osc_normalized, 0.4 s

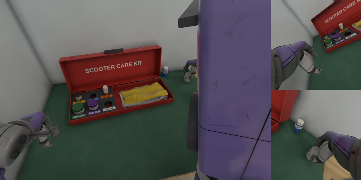R 505 -486 46, 5 -2 -100, 91 -41 5, 33, tips 15 21 124, 24 69 125, 7 70 125, -10 40 60. L 509 285 142, 9 -2 -100, -98 17 -9, 43, tips 14 -17 124, 21 -76 125, 4 -76 125, -13 -77 122. Base. Camera 163 197 550, 58 -45 -68, -61 -79 0

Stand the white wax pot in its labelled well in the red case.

[0.000, 0.000, 0.024, 0.000, 0.000, 0.000, 0.62, 0.000, 0.000, 0.000, 0.000, 0.000, 0.000, 0.000, 0.000, 0.000, 0.000, 0.006, -0.011, 0.000, 0.000, 0.000, 0.000, 0.000, 0.000, 0.10, 0.000, 0.000, 0.000, 0.000, 0.000, 0.000, 0.000, 0.000, 0.000, 0.000, 0.000, 0.000, 0.000, 0.000, 0.000]
